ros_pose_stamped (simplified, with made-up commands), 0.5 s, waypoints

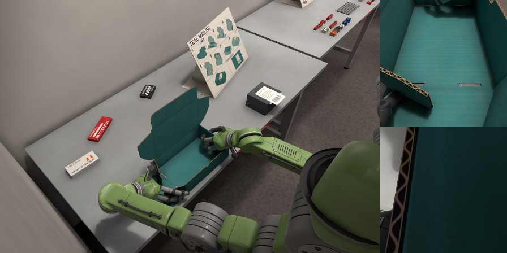R 561 -108 38, 77 -8 -63, 7 100 -3, 11, tips 18 -11 145, 18 16 145, -18 12 145, -18 -11 145. L 542 143 28, -1 -81 -59, -100 3 -2, 126, tips 19 89 138, 18 -90 138, -18 -62 147, -18 75 146. Base. Camera 103 462 893, 48 -48 -73, -73 -68 -2
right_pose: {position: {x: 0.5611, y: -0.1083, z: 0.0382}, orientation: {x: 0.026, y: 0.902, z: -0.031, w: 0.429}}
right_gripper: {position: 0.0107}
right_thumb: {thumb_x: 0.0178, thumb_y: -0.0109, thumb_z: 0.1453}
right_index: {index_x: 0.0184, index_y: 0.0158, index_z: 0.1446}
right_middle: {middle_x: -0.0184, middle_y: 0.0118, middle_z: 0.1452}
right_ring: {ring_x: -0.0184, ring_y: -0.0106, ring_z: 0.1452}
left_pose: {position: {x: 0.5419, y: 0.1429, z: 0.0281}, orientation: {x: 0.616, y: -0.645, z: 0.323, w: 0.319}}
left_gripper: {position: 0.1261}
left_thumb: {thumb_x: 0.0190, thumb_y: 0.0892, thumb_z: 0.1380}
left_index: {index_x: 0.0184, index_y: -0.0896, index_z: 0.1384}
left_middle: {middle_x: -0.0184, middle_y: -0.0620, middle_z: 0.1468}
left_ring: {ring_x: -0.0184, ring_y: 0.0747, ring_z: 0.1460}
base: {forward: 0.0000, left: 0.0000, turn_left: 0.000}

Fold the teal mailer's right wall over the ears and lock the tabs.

right_pose: {position: {x: 0.5603, y: -0.1085, z: 0.0148}, orientation: {x: 0.018, y: 0.899, z: -0.022, w: 0.436}}
right_gripper: {position: 0.0000}
right_thumb: {thumb_x: 0.0189, thumb_y: -0.0043, thumb_z: 0.1426}
right_index: {index_x: 0.0184, index_y: 0.0142, index_z: 0.1432}
right_middle: {middle_x: -0.0184, middle_y: 0.0040, middle_z: 0.1420}
right_ring: {ring_x: -0.0184, ring_y: -0.0006, ring_z: 0.1414}
left_pose: {position: {x: 0.5386, y: 0.1416, z: 0.0177}, orientation: {x: 0.620, y: -0.641, z: 0.315, w: 0.326}}
left_thumb: {thumb_x: 0.0190, thumb_y: 0.0890, thumb_z: 0.1381}
left_index: {index_x: 0.0184, index_y: -0.0838, index_z: 0.1423}
left_middle: {middle_x: -0.0184, middle_y: -0.0564, middle_z: 0.1481}
left_ring: {ring_x: -0.0184, ring_y: 0.0717, ring_z: 0.1470}
base: {forward: 0.0001, left: 0.0000, turn_left: 0.000}
